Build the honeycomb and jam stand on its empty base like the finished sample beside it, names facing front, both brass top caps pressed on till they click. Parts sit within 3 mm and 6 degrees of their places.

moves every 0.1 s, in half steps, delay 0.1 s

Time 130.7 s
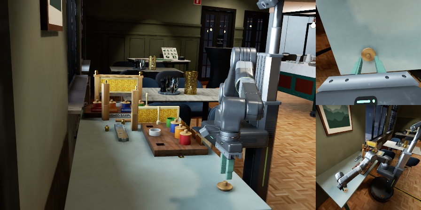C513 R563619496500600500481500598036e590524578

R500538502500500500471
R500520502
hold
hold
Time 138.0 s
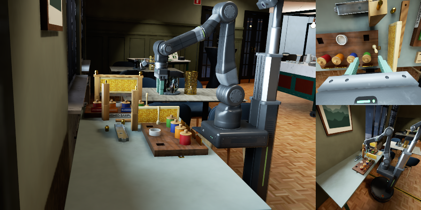C513 R501572655500600500477500597057e581470665

R406438504
R408448502500498500500
R420474503
R438500501502498502500
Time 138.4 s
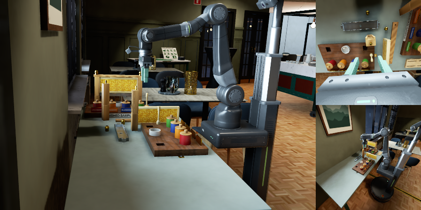C513 R480560655501600499475501597057e566474662

R466520501
R488528499
R500520502
hold
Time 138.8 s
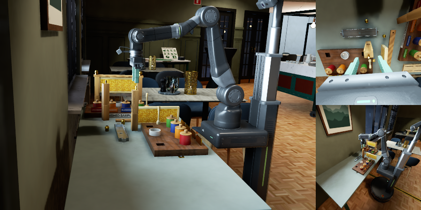C513 R473563655500600500474500597057e561476661

R502500500
hold
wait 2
R504498500
R504498498
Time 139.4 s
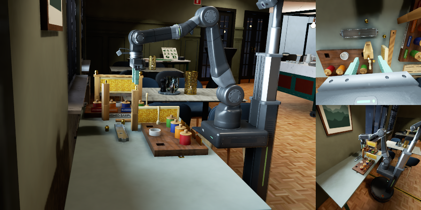C513 R473564655500600500475500597057e561476661

hold
hold
hold
R502520502498498500500
R502544502
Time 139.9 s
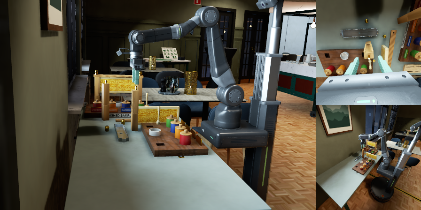C513 R473564655500600500475500597057e561476661

R500560502
R502564500
R502558500
R502544500500500500469
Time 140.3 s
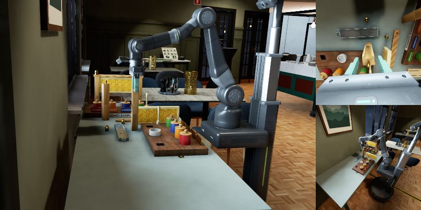C513 R473578655500600500474501596057e556479660

R502522500
hold
hold
hold
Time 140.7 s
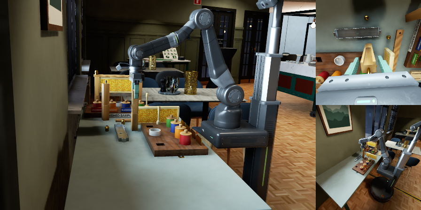C513 R473583655500600500474501596044e554480659

hold
R502494500
R502476500500502500500
R506456494500508500500
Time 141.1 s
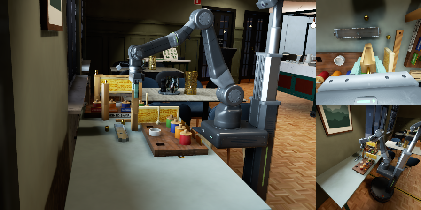C513 R473582655500600500474500597036e555479660

R517442469500522500500
R529436439500536500500
R540446416502548500500
R546462402500558500500
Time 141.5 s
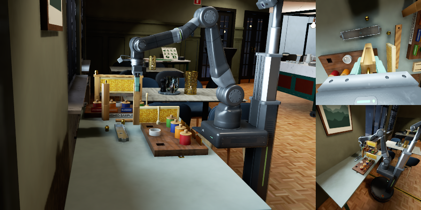C513 R478570646500600500495500600036e564476657

R548476396500564500500
R550484398500570500500
R550488396498574500500
R550486396498574502500
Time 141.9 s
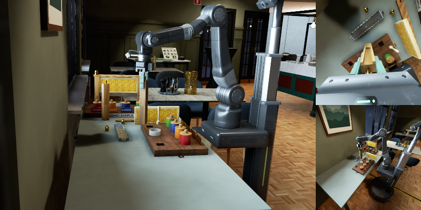C513 R488565623500600501544499590036e571474652

R548488396500572500500
R548490396500572500500
R548494396498568500500
R548502400498560500500
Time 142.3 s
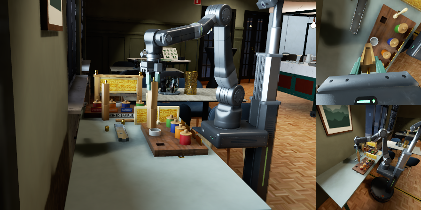C513 R498563602500600501581499559036e573475647

R542520414498548500500
R533538431500538500500
R520542463500524500500
R507538488498510500500
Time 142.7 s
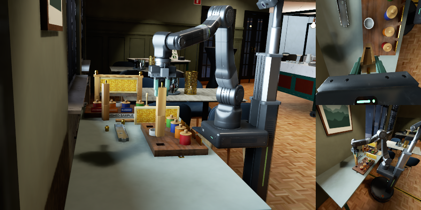C513 R508569582500600501597500522036e574478637

R502520502498504500500
R502506504
hold
hold
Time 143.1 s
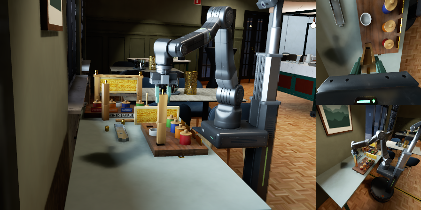C513 R508573581500600500598500519036e573478636

hold
hold
R500496504
hold
hold
R502498504
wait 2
R500500502
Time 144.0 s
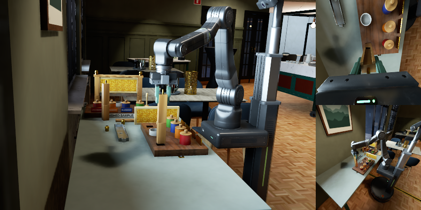C513 R508573581500600500598500520036e573478636

R500504502
R502508502
R502508502
R502508502
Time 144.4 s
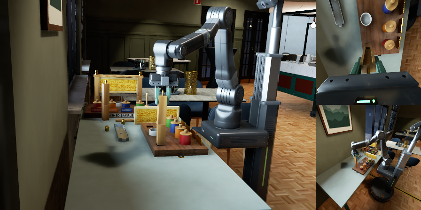C513 R508575581500600500598500520036e573478636

R502508502
R502506502
R502506502
R502508502
